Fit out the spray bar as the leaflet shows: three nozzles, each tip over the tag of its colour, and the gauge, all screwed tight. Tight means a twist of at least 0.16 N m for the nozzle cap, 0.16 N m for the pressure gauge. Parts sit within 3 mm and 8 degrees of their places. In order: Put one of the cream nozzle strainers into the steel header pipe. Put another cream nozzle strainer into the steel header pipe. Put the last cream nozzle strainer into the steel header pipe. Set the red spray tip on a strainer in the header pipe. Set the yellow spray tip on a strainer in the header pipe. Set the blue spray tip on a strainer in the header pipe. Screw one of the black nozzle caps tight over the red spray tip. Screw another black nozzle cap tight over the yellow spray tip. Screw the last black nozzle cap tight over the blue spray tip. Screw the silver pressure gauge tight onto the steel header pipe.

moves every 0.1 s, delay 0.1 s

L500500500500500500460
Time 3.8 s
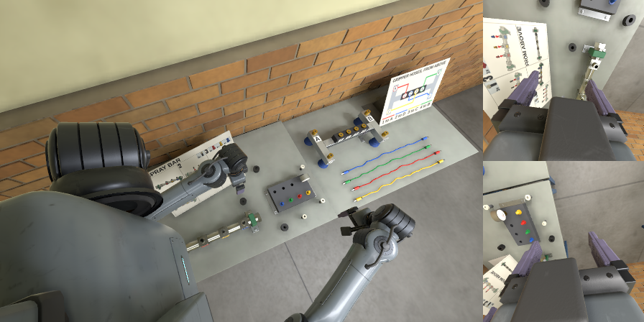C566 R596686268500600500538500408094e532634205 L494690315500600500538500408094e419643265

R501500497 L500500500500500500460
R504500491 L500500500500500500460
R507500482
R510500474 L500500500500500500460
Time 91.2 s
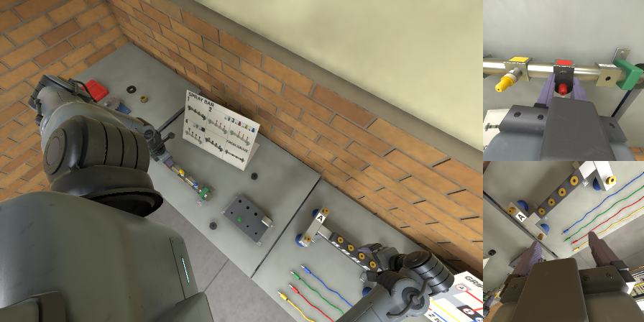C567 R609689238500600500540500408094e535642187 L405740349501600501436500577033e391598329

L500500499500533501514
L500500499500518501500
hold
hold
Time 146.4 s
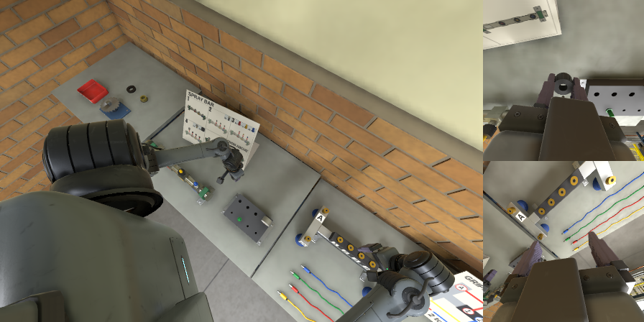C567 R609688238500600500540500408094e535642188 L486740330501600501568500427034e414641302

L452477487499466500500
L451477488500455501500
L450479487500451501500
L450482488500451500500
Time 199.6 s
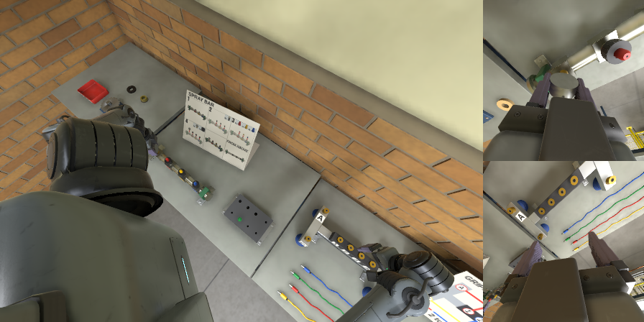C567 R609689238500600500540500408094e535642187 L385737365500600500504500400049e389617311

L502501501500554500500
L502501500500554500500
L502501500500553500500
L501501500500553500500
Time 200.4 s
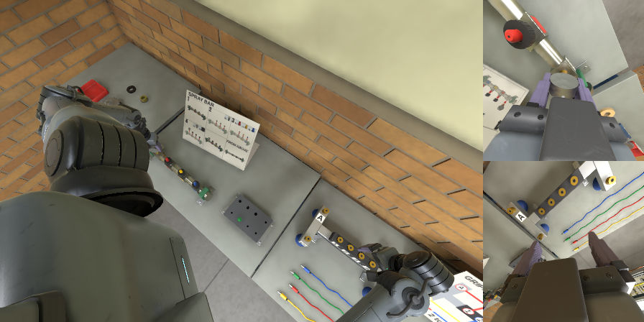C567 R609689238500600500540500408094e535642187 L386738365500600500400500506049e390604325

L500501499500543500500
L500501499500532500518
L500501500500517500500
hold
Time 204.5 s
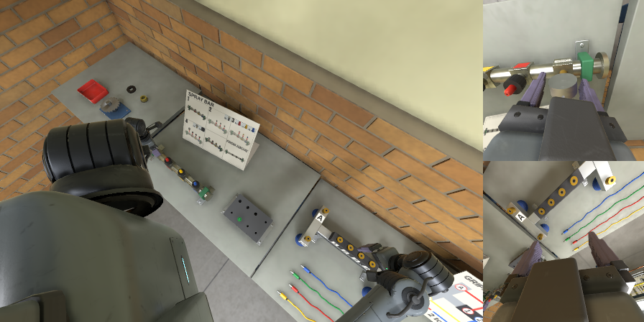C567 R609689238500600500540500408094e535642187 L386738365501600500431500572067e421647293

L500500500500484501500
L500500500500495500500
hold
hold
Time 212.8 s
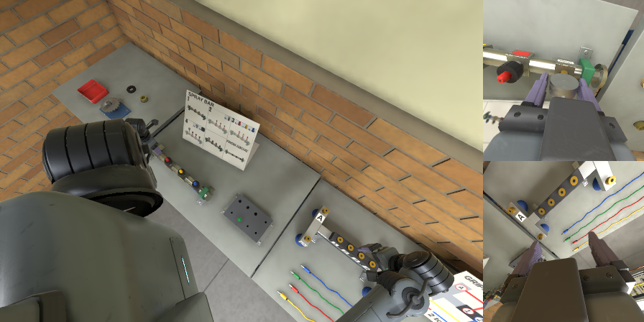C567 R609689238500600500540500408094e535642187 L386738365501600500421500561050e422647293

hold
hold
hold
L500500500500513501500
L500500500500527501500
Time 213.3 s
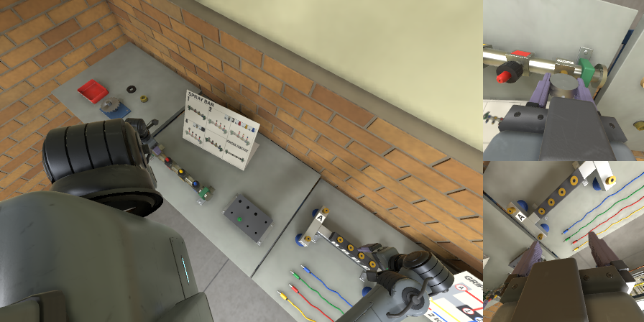C567 R609689238500600500540500408094e535642187 L386738365500600500426500568049e421647293

L500500501500540501500
L500500501500550501500
L500500501500553501500
L500500501501553500500e474485505
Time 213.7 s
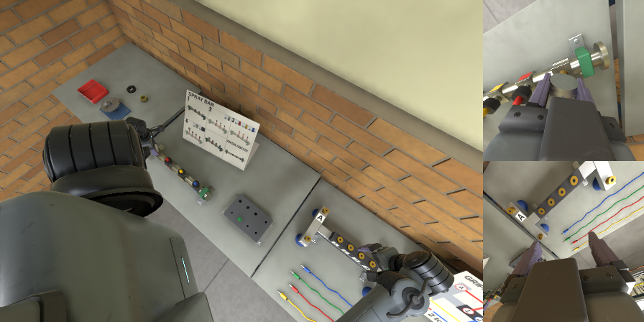C567 R609689238500600500540500408094e535642187 L386738365500600500478500598049e415644294

L500500501501553500500
L500500501501554500500
L500500501501554500500
L501500501501554500500
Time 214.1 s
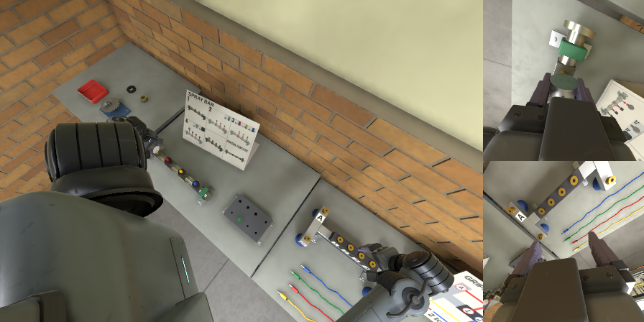C567 R609689238500600500540500408094e535642187 L386738365500600500558500582049e404637297

L501500501501553500500
L501500501501553500500
L500500501501554500500
L501500501500554500500
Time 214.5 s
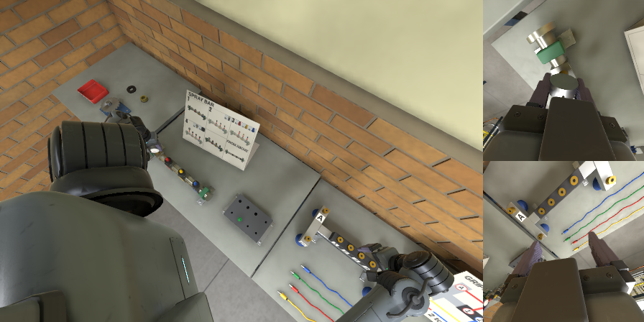C567 R609689238500600500540500408094e535642187 L386738365500600500599500513049e397631301

L501500501500553500500
L501500501500553500500
L501500501500553500500
L501500501500553500500
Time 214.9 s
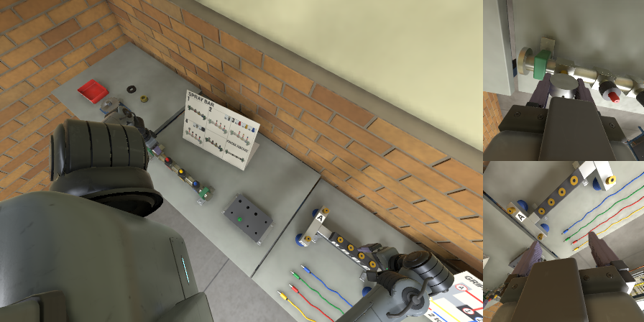C567 R609689238500600500540500408094e535642187 L385738365500600500569500428049e392622307

L501500501500554500500
L501500501500554500500
L501500501500553500500
L501500501500553500500
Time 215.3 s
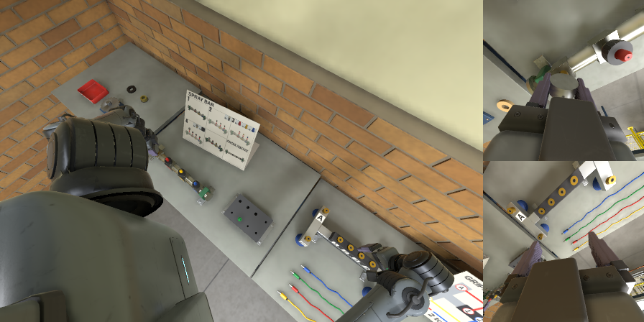C567 R609689238500600500540500408094e535642187 L385738365500600500503500400049e389617312

L501500501500553500500
L501500501500553500500e500487514
L501500500500554500500
L501500500500554500500
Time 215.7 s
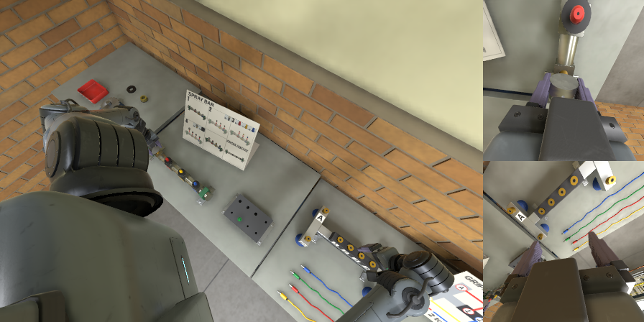C567 R609689238500600500540500408094e535642187 L385738365500600500428500430049e389610318

L501500500500553500500
L501500500500553500500
L501500500500553500500
L500500500500552500500
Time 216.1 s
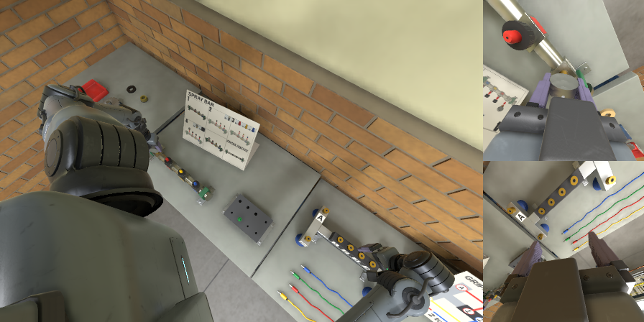C567 R609688238500600500540500408094e535642187 L386738365500600500400500506049e390604326

L500500500500543500500
L500500500500532500518e505497507
L500500500500517500500
L500500500500505500500
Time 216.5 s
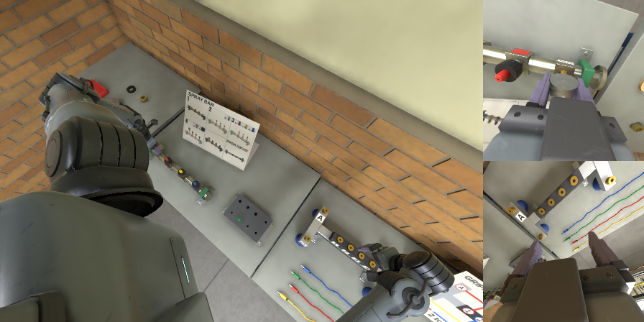C567 R609688238500600500540500408094e535642187 L386738365500600500421500562049e394600331

hold
hold
hold
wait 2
L500500500500486500500
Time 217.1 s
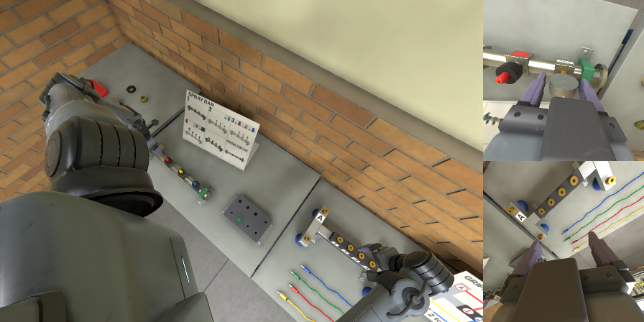C567 R609689238500600500540500408094e535642187 L386738365500600500422500562067e394601331

L500500500500471500500
L500500500500458500500
L500500500500448500500
L499500500500444500500e492513482
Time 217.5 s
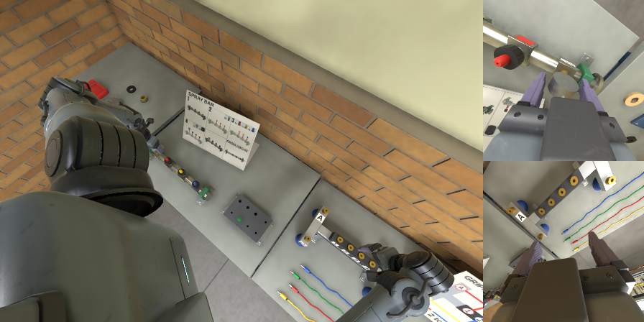C567 R609689238500600500540500408094e535642187 L386738365501600500403500526067e392602328

L499500500500443500500
L500500499500443500500
L501500500500444500500
L501501500499444500500
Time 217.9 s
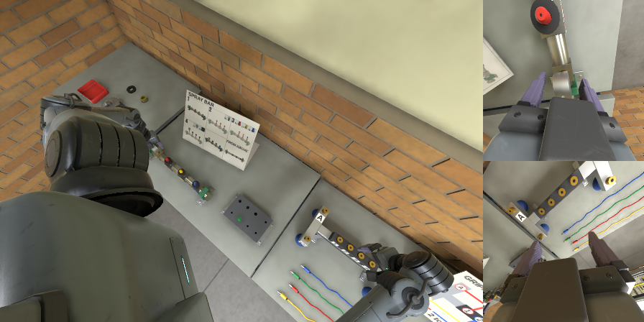C567 R609689238500600500540500408094e535642187 L385739365500600501418500442067e389608320

L500501500499443500500
L500500501500443500500e501519482
L500500500500444500500
L500500499500444500500
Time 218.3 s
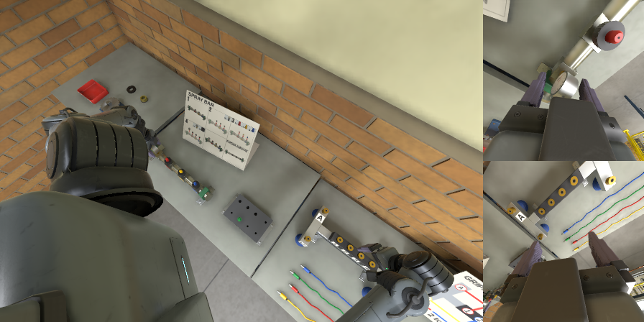C567 R609689238500600500540500408094e535643187 L386739365500600500493500400067e389616313

L500500500500445500500
L500501500500454500500
L500501500500466500474
L500500501500482500500
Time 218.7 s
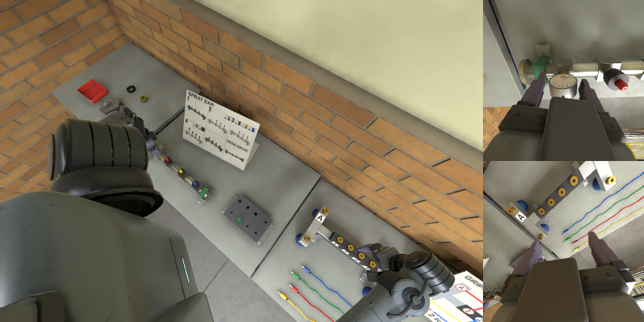C567 R609688238500600500540500408094e535642187 L386738365500600500572500431067e392623306

hold
hold
hold
hold
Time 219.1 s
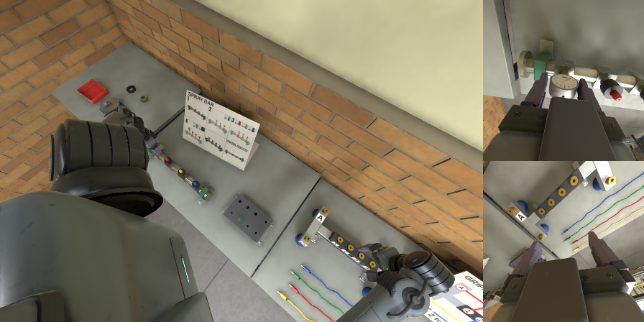C567 R609688238500600500540500408094e535642187 L386738365500600500579500438053e392623306

L500500500
hold
hold
L500500500500500500490
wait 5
L500500500500513500500
L500500500500528500500
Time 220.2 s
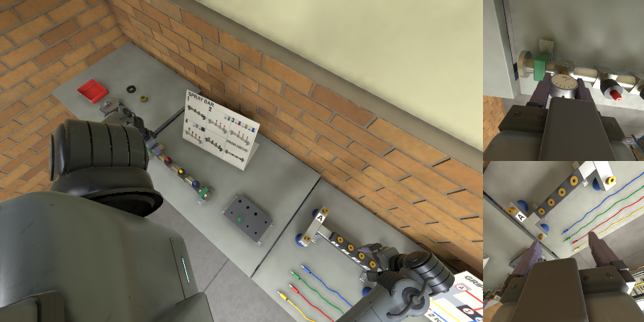C567 R609688238500600500540500408094e535642187 L386738365500600500573500432049e392622307

L500500500500541500500
L500500500500551500500
L500500500500555500500
L500500500500556500500
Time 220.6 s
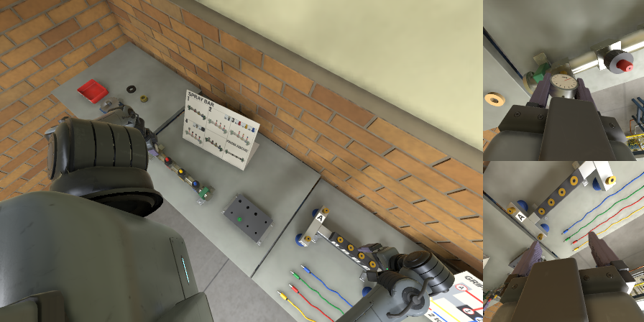C567 R609688238500600500540500408094e535642187 L386738365500600500508500400049e389616312

L500500501500556500500
L500500501500556500500e500486513
L500500501500556500500
L500500501500556500500
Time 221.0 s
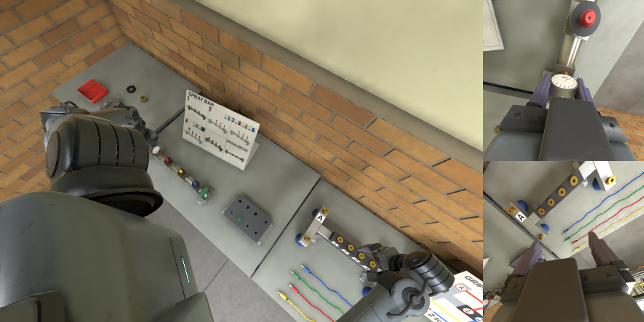C567 R609688238500600500540500408094e535642187 L386738365500600500437500422049e389611317

L500500501500555500500
L500500501500555500500
L500500501500556500500
L500500501500554500500
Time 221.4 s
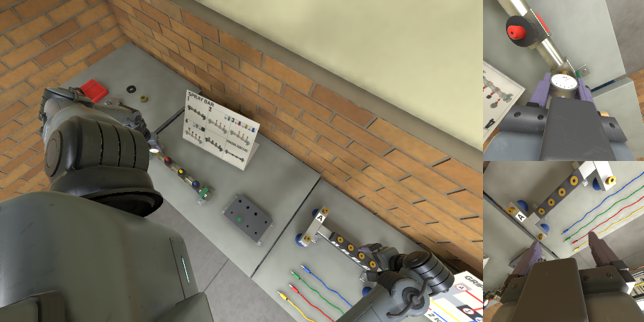C567 R609688238500600500540500408094e535642187 L386738365500600500400500508049e391603327

L501500501500545500500
L501500501500533500500
L501500501500518500500
L501500501500506500500
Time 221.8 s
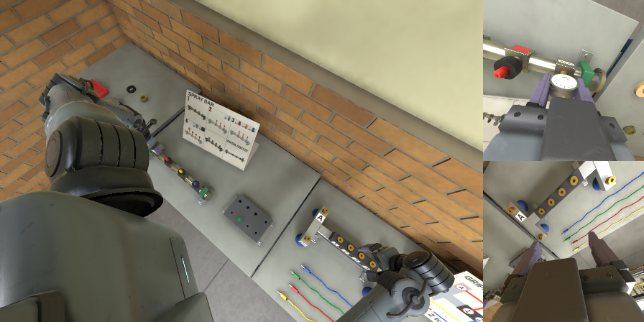C567 R609688238500600500540500408094e535642187 L385738365500600500416500555049e393601331

L501500501500502500500
hold
hold
L501500501500506500500
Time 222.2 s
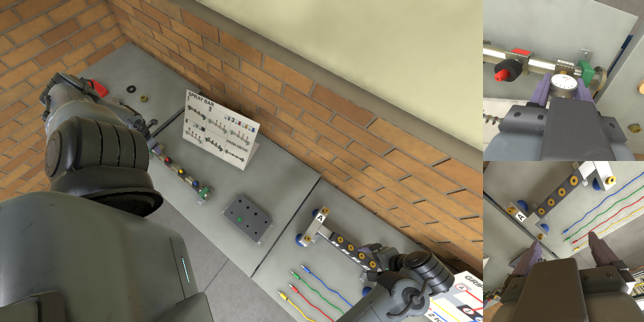C567 R609688238500600500540500408094e535642187 L385738365500600500418500557049e394601331

L501500501500510500500
L501500501500508500500
hold
hold
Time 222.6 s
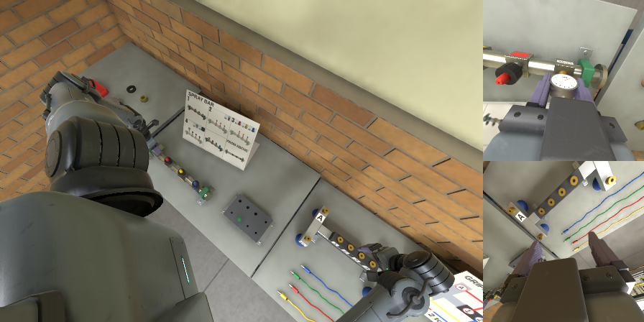C567 R609688238500600500540500408094e535642187 L385738365500600500422500563049e394600332

L501500501500503500518
hold
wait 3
L499500499
L499498499
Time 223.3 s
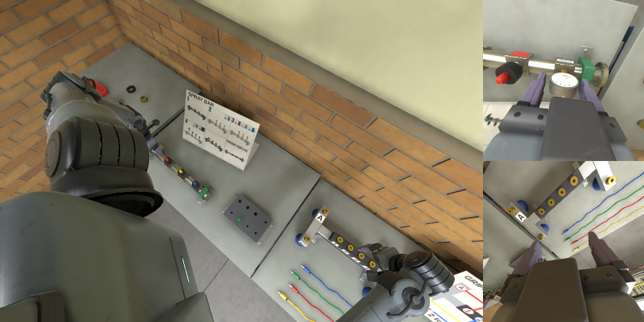C567 R609688238500600500540500408094e535642187 L386739365500600500423500564067e394600332

L499491500
L499484500500500500527e494482503
L499480500
L501481500500501500500e510472519
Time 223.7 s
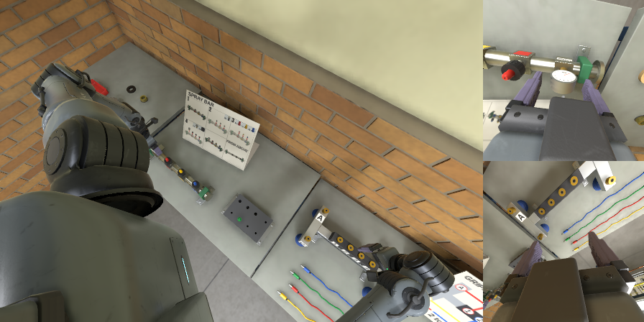C567 R609688238500600500540500408094e535642187 L385733365500600500423500564088e393596333

L502480501e529470534
L498478497e534472533
L488476486
L479476475
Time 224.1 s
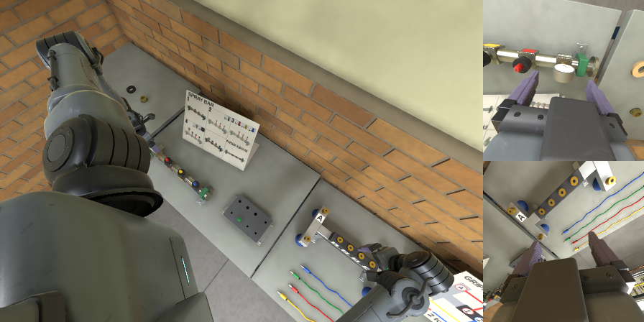C567 R609689238500600500540500408094e535643187 L384723362499600500424499565094e405581348

L474485469500499499500
L473495468e495504496
L478500473e494506495
L488501484
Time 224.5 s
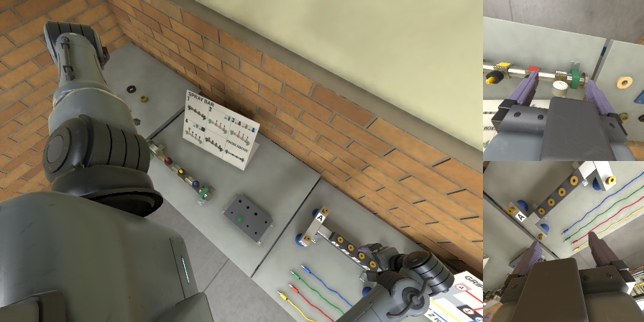C567 R609689238500600500540500408094e535642187 L373718349500600500423500564094e406580348

L493500492
hold
hold
hold
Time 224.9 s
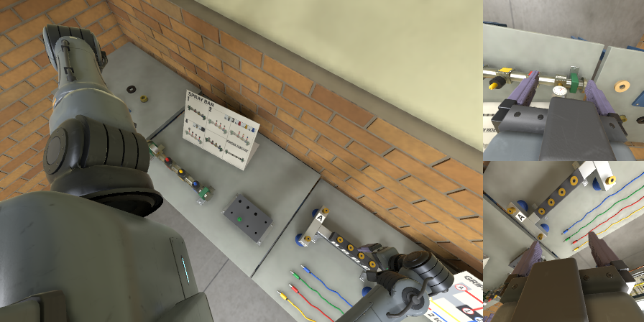C567 R609689238500600500540500408094e535642187 L372719347500600500424500564094e405581347

hold
hold
hold
hold
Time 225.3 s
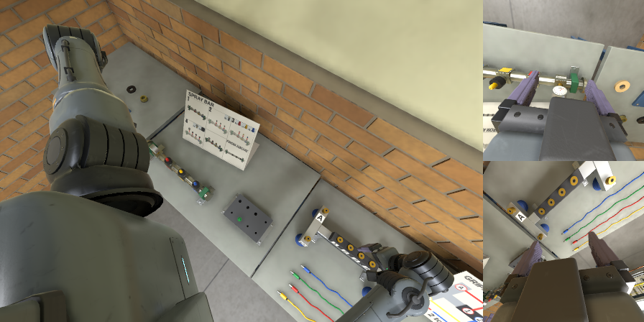C567 R609689238500600500540500408094e535642187 L372719347500600500424500564094e405581347

hold
hold
hold
hold
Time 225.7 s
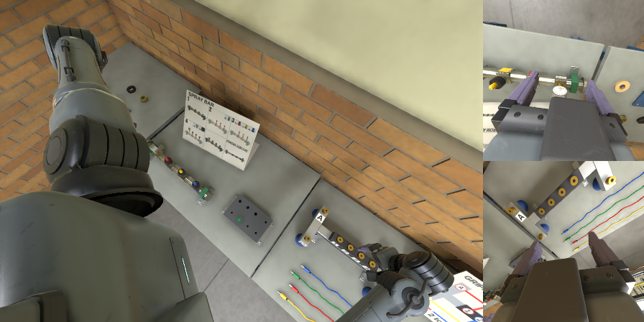C567 R609689238500600500540500408094e535642187 L372719347500600500424500564094e405581347

done
